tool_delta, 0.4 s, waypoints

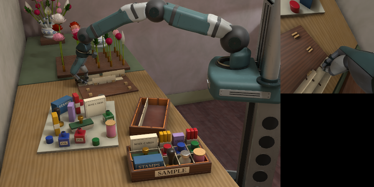R -287 608 1409, 32 90 30, -87 41 -28, 0, tips 14 43 123, 22 52 125, 4 51 125. Base. Camera 637, -1 44 90, 100 2 0

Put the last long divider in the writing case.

R501464519509505497500t501502499i499499500m500499500 B500500500
